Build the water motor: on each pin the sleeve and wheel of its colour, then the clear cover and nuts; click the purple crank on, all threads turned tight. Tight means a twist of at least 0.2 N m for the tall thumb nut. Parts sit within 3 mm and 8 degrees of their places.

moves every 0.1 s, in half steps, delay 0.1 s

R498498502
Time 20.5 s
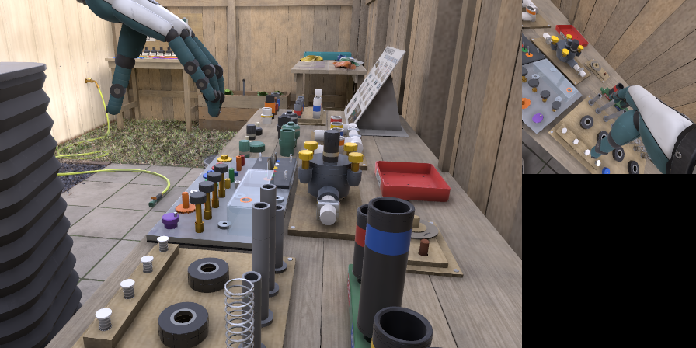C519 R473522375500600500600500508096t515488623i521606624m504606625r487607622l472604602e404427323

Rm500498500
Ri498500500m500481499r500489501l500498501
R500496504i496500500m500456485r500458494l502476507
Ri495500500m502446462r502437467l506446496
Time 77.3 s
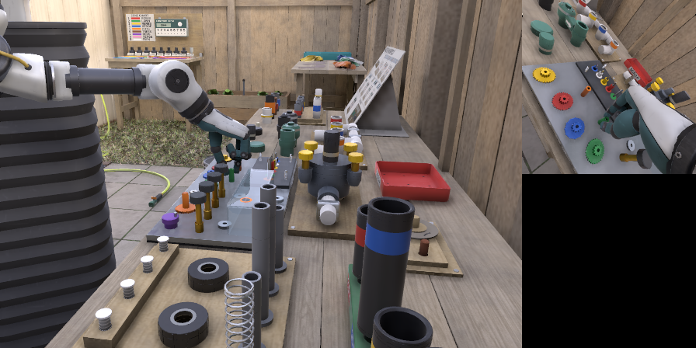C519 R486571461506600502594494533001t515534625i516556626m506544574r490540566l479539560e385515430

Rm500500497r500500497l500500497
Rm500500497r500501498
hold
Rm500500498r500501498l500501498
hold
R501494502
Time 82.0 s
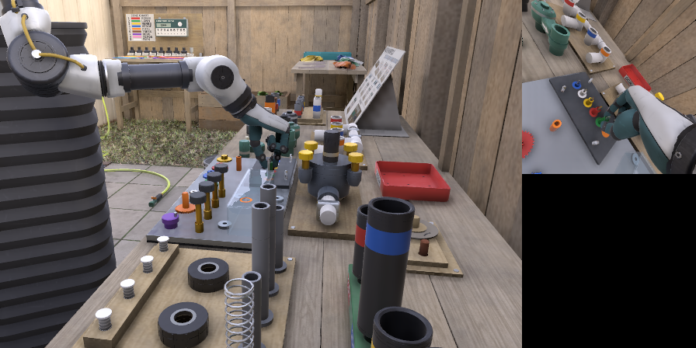C519 R507569466506600502594494533001t515535625i516557626m507544568r490541561l478540555e403517443

hold
hold
Rt500502499i500497499
Rt500499500i500499500
Rt500498500i500502500
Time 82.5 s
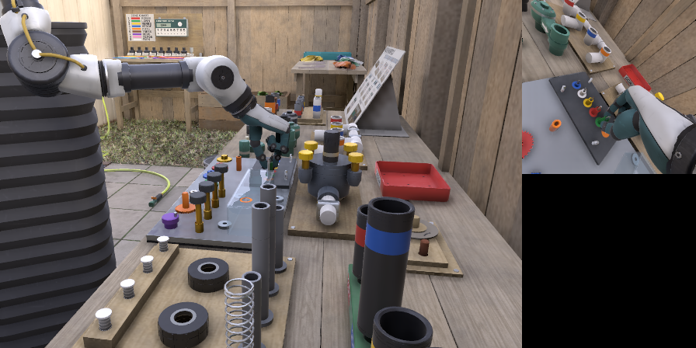C519 R507569466506600502594494533001t515534624i516557626m507544568r490541561l478540555e403517443

Rt500496500i500504500
Rt500492500i499510499m500500502r500500501l500500501
Rt500495500i499508499m500499503r500499503l500500502
Rt499499500i499504500m500499503r500499504l500500503
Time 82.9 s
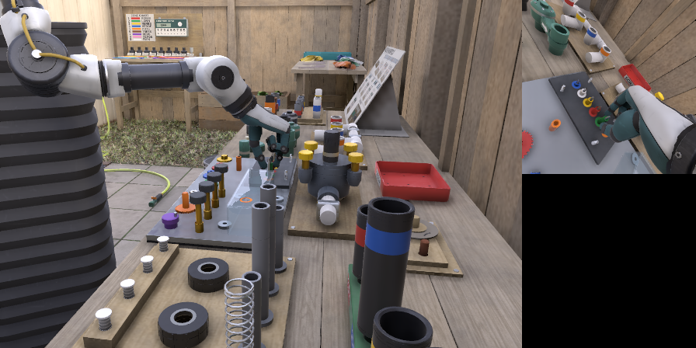C519 R507569466506600502594494533008t515530625i516561626m507544569r490541561l478540555e403517443

Rt500501500m500500502r500499503l500500502
Rt500501500i500499500m500500502r500500502l500500502
R499494503m500500502r500500502
R497482503l501499502
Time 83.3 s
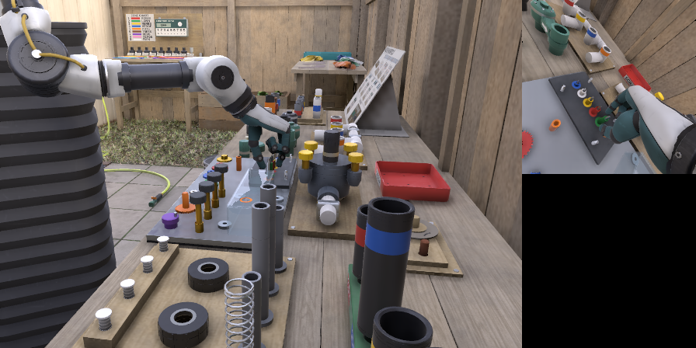C519 R507569466506600502594494533011t515528625i515565626m507543573r490540565l478540558e403517443

R495460504
R487446511
R473444525
R456460537
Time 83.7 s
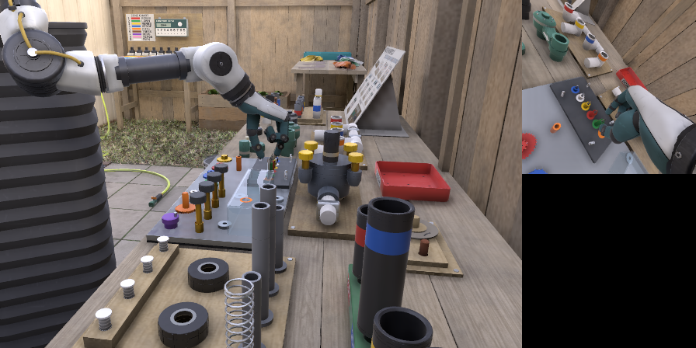C519 R506562467506600502594494533011t515528625i515565626m507543574r490540566l479539560e403516441

R443482548
R437504550
R438516547
R450522539
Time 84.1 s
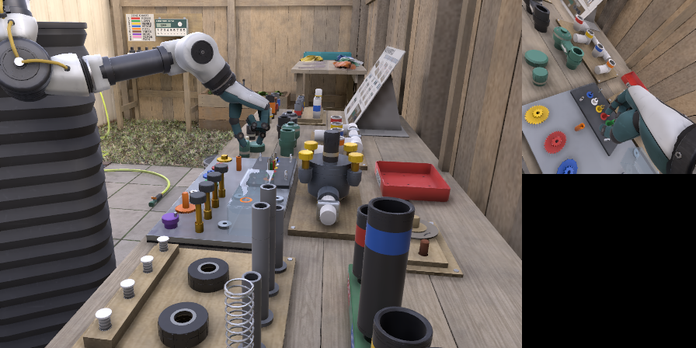C519 R495560476506600502594494533011t515528625i515565626m507543574r490540566l479539560e394519444

R467526527
R482522515
hold
hold
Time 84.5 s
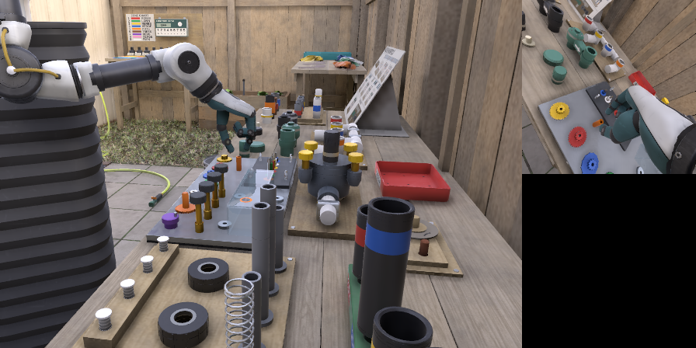C519 R489565480506600502594494533011t515528625i515565626m507543574r490540566l479539560e387522450

hold
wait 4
R500506500
R502514499
R500520500
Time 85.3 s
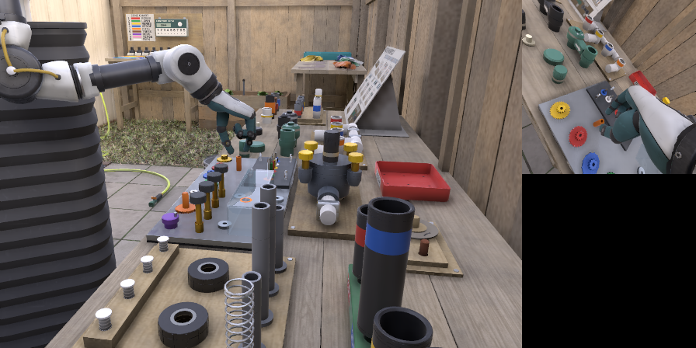C519 R489566480506600502594494533011t515528625i515565626m507543574r490540566l479539560e387522450

R501518502
R499514503
R499510503
hold
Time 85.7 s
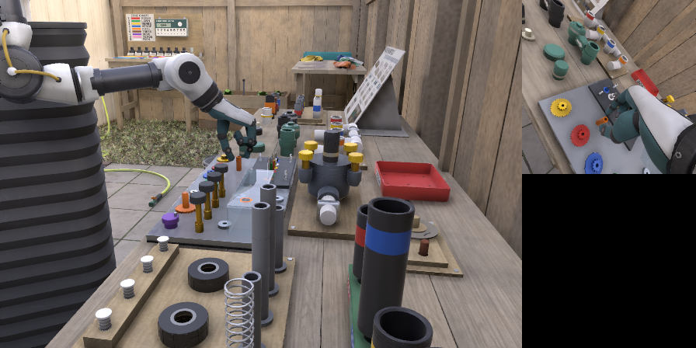C519 R489569480506600502594494533011t515528625i515565626m507543574r490540566l479539560e387522451

R498502501
hold
Rt500505500i500494500
R501498502
Rt500505500i501494500
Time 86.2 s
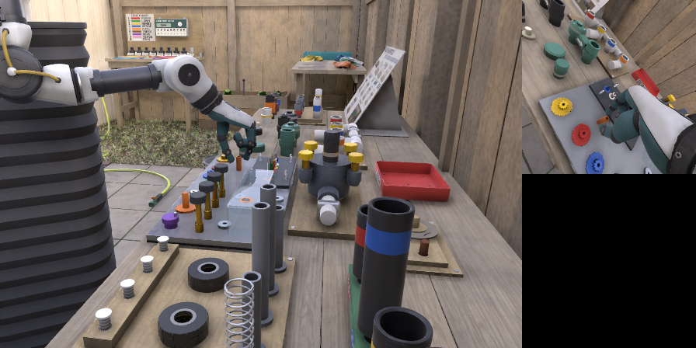C519 R489570480506600502594494533009t515529625i515564626m507543574r490540566l479539560e387522451

Rt500505500i501494500
Rt500505500i501494500
Rt500501499i500497499
Rt500505498i500495498m500500499r500500498l500500499
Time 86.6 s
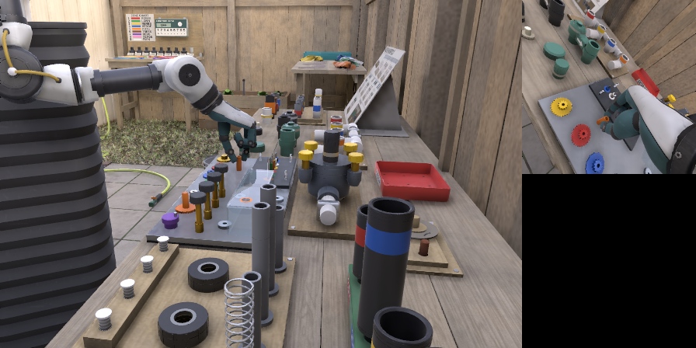C519 R490570480506600502594494533001t515534625i516558626m507543574r490540566l479539560e387522451

Ri501495498m500500497r500500497l500500497
Rt501507499i501495499
Rt501506499m500500497r500500497l500500498
hold
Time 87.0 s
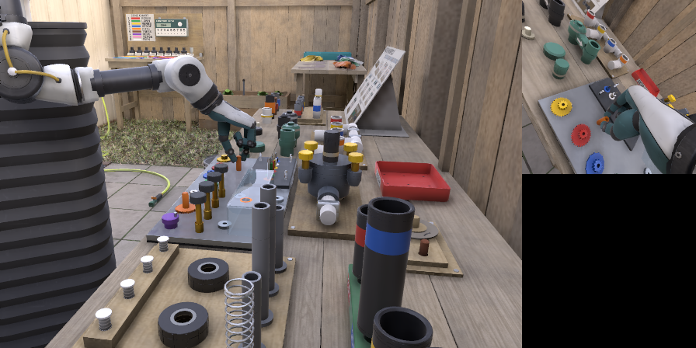C519 R489570480506600502594494533001t515535624i516557626m507543571r491540564l479539557e387522451

Ri501494498m500501498r499501498l500501498
hold
R498494501
R502482499
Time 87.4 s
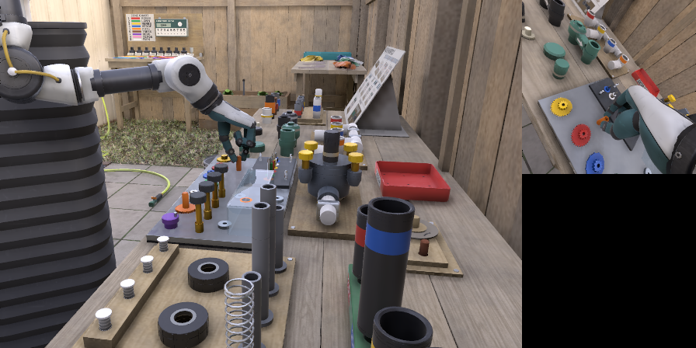C519 R489570480506600502594494533001t515535625i516557626m507544569r490541561l478540555e387522451

R506466494
R523452475
R541446454
R558444435
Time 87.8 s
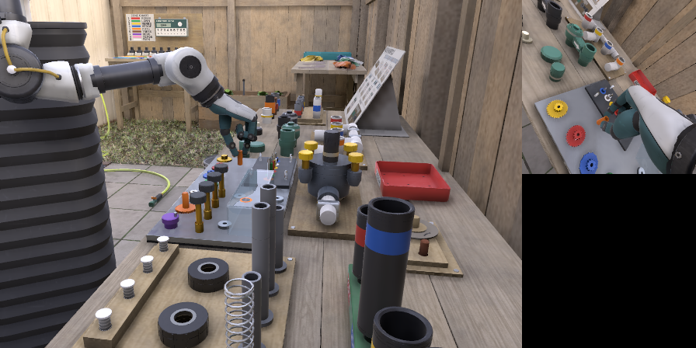C519 R491565478506600502594494533001t515535625i516557626m507544569r490541561l478540555e389521448

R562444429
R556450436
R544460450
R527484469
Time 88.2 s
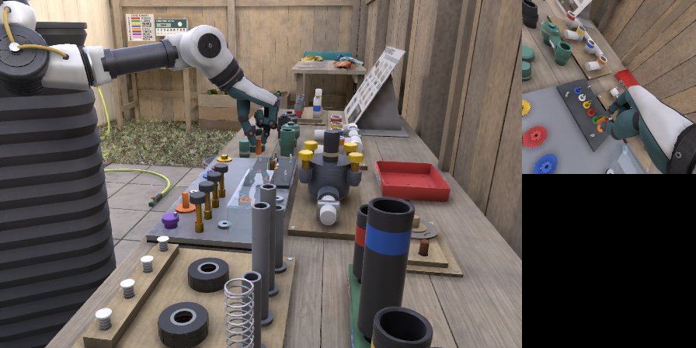C519 R502555465506600502594494533001t515535625i516557626m507544569r490541561l478540555e400513434

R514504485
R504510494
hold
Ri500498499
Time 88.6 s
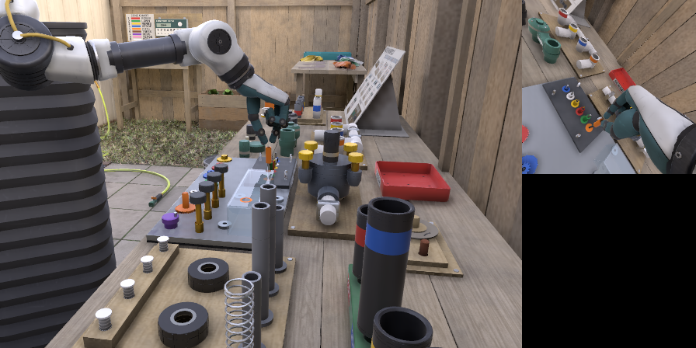C519 R506554460506600502594494533000t516538624i517553625m507544569r490541561l478540555e403511431

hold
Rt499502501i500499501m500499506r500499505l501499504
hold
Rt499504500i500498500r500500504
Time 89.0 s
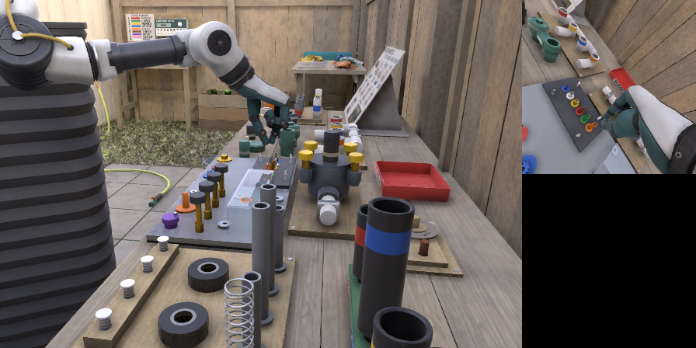C519 R506555460506600502594494533000t515539625i517553626m507543572r490540564l479539557e403511431

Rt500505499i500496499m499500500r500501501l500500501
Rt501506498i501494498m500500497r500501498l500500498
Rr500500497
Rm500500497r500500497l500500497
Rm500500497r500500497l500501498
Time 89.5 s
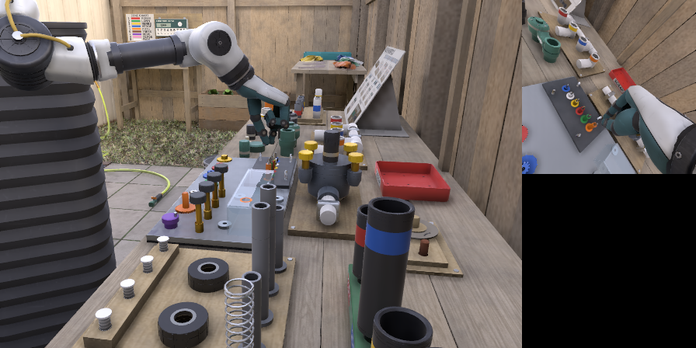C519 R506555460506600502594494533000t515541625i517552626m506543572r490541564l479539558e403511431

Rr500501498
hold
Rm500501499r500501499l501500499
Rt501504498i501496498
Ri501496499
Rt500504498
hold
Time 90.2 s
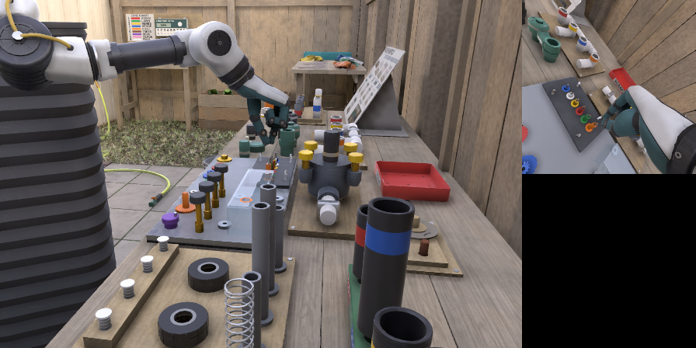C519 R506555460506600502594494533000t515540624i517552626m506544568r490541561l479540555e403511431

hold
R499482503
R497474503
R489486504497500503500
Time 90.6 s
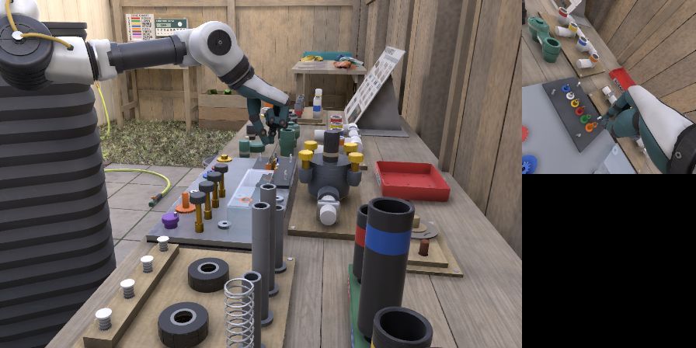C519 R506554460506600502594494533000t515540624i517551626m506544568r490541561l479540555e403511431

R479510507496500508500
R476524511497500510500
R478526510496500508500i500497499
R487518505498500505500
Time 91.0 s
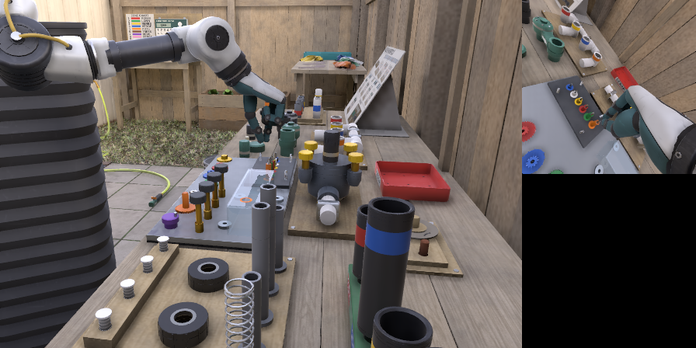C519 R503554461502600501594498533000t515540624i517551626m506544568r490541561l479540555e402511431

hold
hold
hold
Rt500502500i501500500
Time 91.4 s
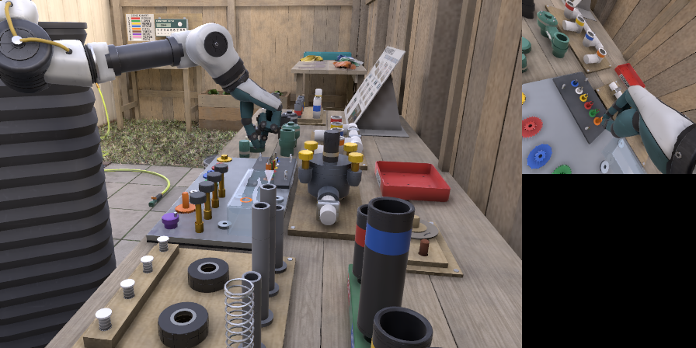C519 R502557461500600500594500533000t515540624i517551626m506544568r490541561l479540555e402512433

Rt500490502i500510502m499499511
Rt500474503i500534503m499506534r500499502l500500501
Rt500459501i503549499m499542553r500499503l500500502
Rt501462498i505540496m501556542r500499505l500499504
Rt501475496i504518496m502545518r500499503l500499504
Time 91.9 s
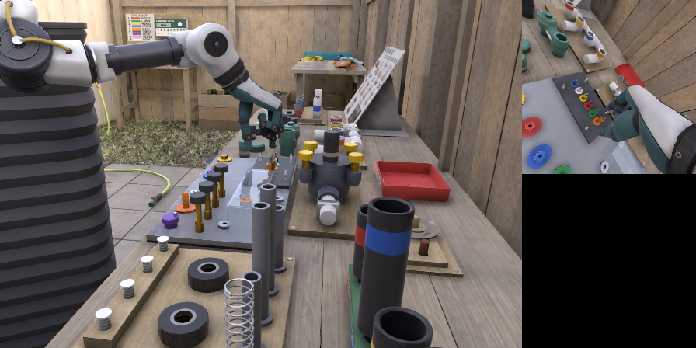C519 R502557461500600500594500533039t515515627i518585629m506553607r490541562l479540556e402512433

Rt500485496i502508497m500520502r500500502l500500502
Rt500493498i502504499m500513500l500500501
hold
Rt500505502i501496502m500496500
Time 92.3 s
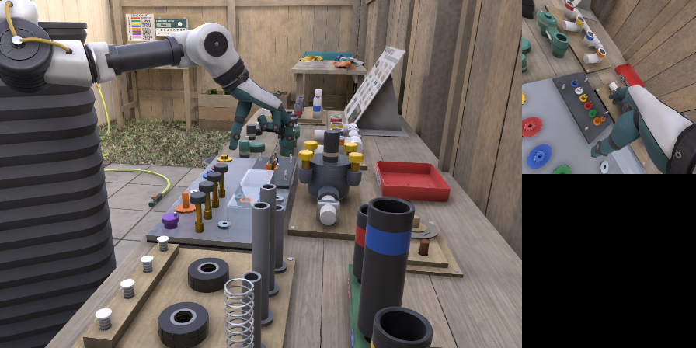C519 R502557461500600500594500533096t515488623i522606624m506601625r490540566l478539559e402512433

R493500505t500517502i501485502m500489500
R487502505500498500500i500489501m500489500
R481504507t500511500i500490500m500489500
R477504508500498500500t500508499i500491499m500488499
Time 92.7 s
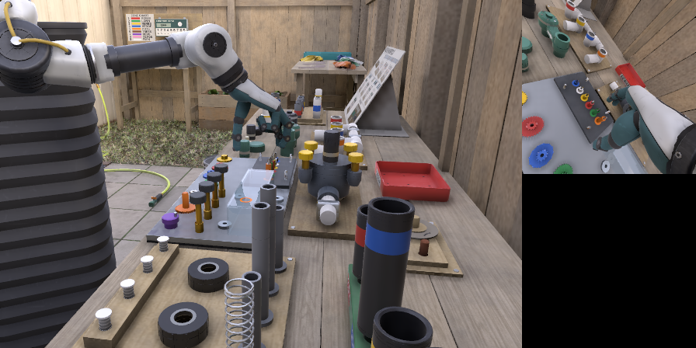C519 R501558462500600500594500533077t515502625i524594626m506595626r490540566l478539560e401513433

R472508510500498500500t500510500i500490500m500488500
R468510511500496500500t500511500i500490500m500488500
R464512511500496500500t500511500i500488500m500488500
R460514512500496500500t500509500i500489500m500488500
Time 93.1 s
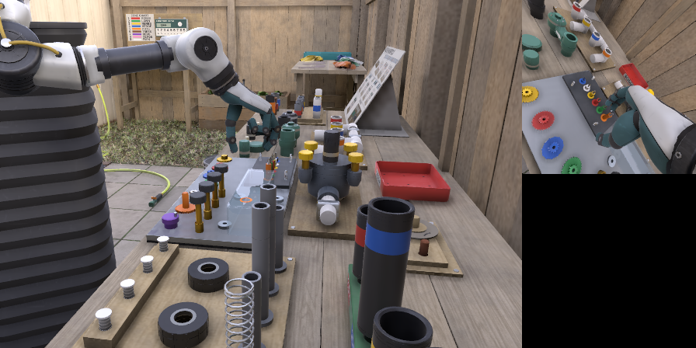C519 R496559463500600500594500535053t515513625i523583626m506579625r490540566l478539560e396513432

R456514514500496500500t500509500i500487500m500493500
R456516514500494500500t500509500i500494500m500495500
R459514515t500504500i500494500m500496500
R462514513500496500500t500500499i500498500m500499500
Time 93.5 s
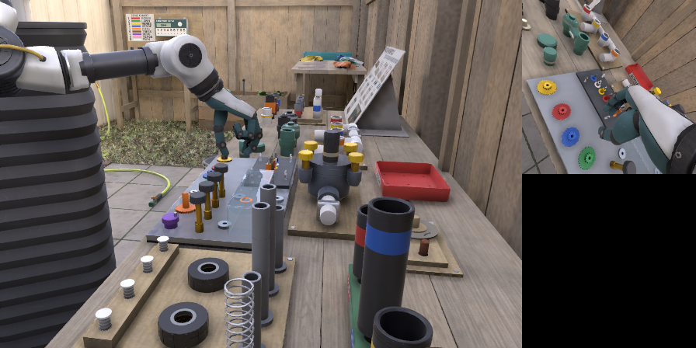C519 R488563465500600500593500538028t515525625i524568626m506568625r490540566l478539560e389514431

R464512513500496500500t500504499i500495499m500497499r500500499l501500499
R467512510t500502500i500498500m500499500r499500500l501500500
R469510509500496500500t500504499i500498499m500498499r500500498l500500499
R473508507t499500500i500501500m500501500r500500501l500500501
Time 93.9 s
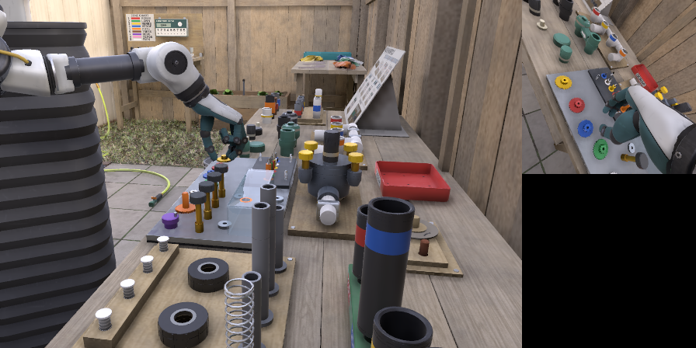C519 R481565467500600500591500540021t515528624i524564625m506565625r490540566l479539559e383515431

R477506508r500500501
R482506509t500499501
R486508507500498500500
R489508506
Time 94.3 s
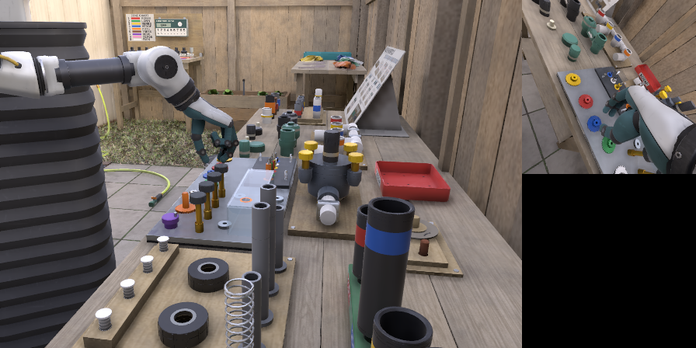C519 R476567469500600500591500541021t515529624i524565625m506565625r490540566l479539560e379515432

R492510503
R496512501
hold
hold
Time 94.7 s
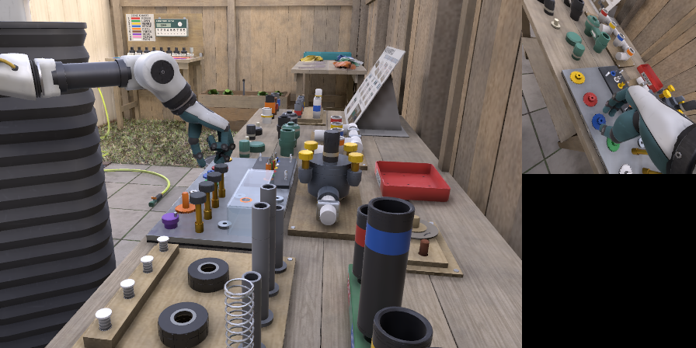C519 R474570469500600500591500542021t515529625i524565625m506565625r490540566l479539560e377516432

hold
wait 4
R501506504
R501514504
R501516504
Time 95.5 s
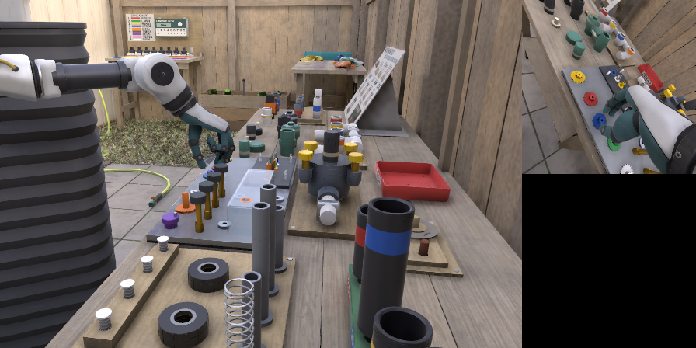C519 R474571469500600500591500542021t515529625i524565625m506565625r490540566l479539560e377516433

R501514502
R501510502
R501508502
R501504502
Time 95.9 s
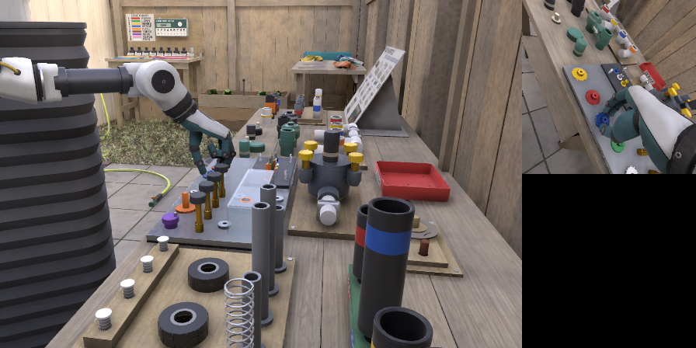C519 R474574469500600500591500542021t515529625i524565625m506565625r490540566l479539560e377517435

R501502502
hold
hold
Rt500506500i500496500m500496501
hold
